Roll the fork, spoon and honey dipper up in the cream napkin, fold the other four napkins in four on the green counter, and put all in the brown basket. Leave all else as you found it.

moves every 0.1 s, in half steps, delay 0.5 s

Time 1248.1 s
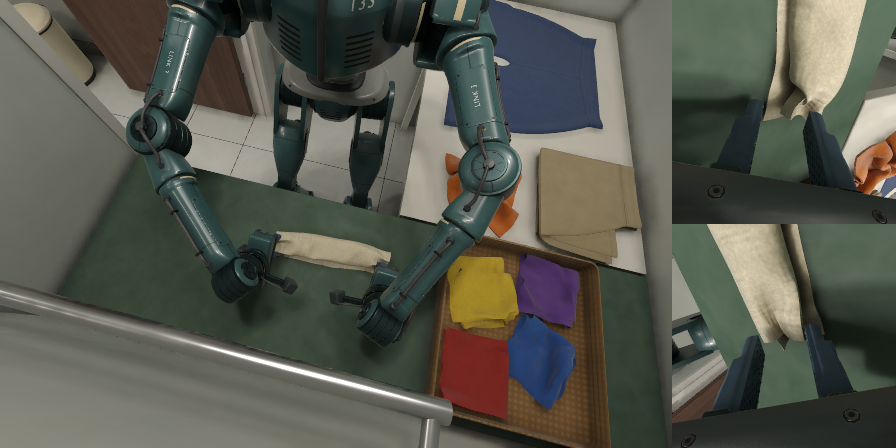C569 R468680303515585551476553419042e419621337 L531679285516584551525446581042e567603310

R504496506476502496507 L504496506476502496506
R504498512476502496500 L506496512476502496500
R506498518476502496506 L508496516476502496507
R506496522476502494500 L508498522478502496500e522474510
R508496524476502494505 L508498526478502496504e518470510
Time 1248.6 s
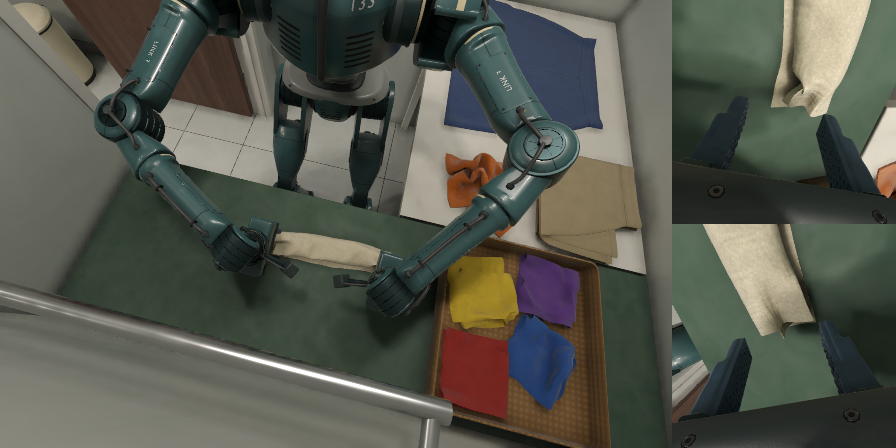C569 R468675302513595528473531409056e409616340 L531674284513595528527469591056e578594313

R508498526480502494500 L508498524480502496500e518476510
R508500526484502496500 L508498522482502496503e514486508
R504500520488502498500 L506498518486502496500
R504500514490502498500 L504500514490502498500
hold
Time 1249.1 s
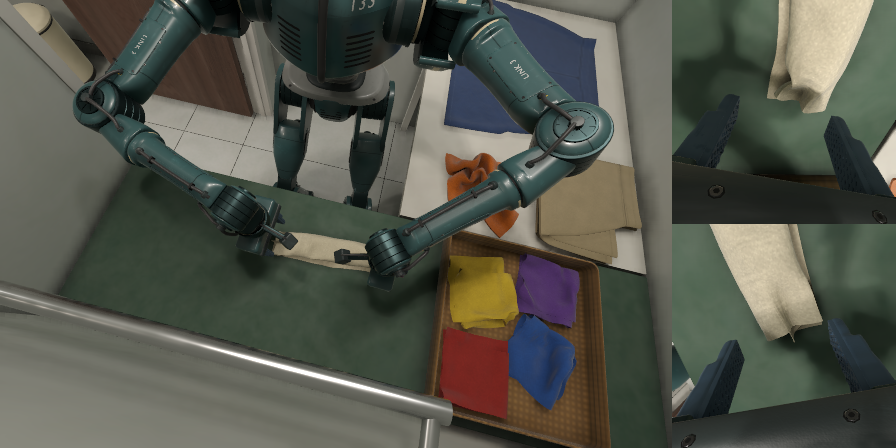C569 R470674307517598505472510404074e399617347 L533673289517598506528489595073e585587315

R500500502500500500503 L502500502
hold
hold
hold
hold
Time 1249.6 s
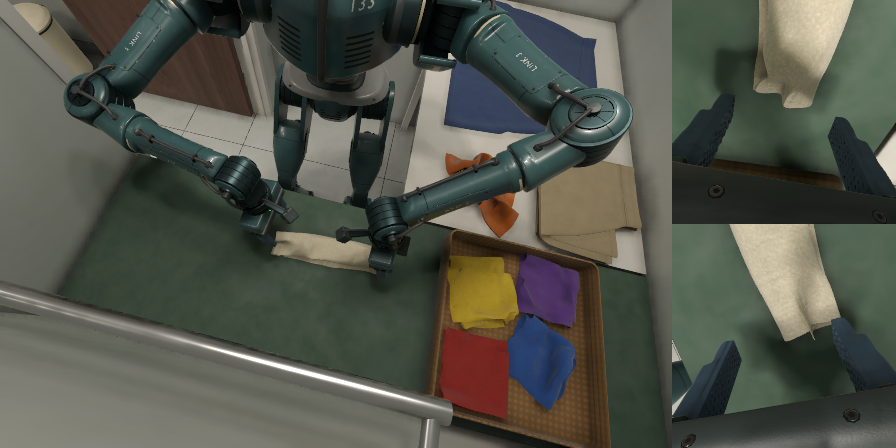C569 R471674312520598494471500404074e394618351 L534673293519598494530500596076e587584317

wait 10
R498504494500496500500 L498506500500498498500
R496510488498492500500 L498512500
R492514484498490500500 L498518500500496500500
R492516482500488500500 L496518500500494500500
R494518482500486500500 L496520500
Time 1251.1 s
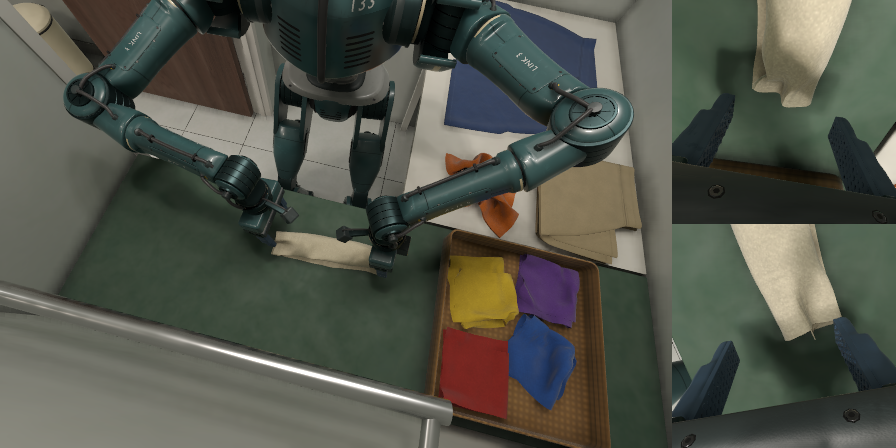C569 R471674312520598495471501404077e394618351 L534673293519598494530500596076e587584317

R496518486500486500500 L498520500498496498500
R496516492500490500500 L500518500498496500500
R498516494500494500500 L500516500500496500500
R500518496 L502518500
R502516496498498500500 L502516500
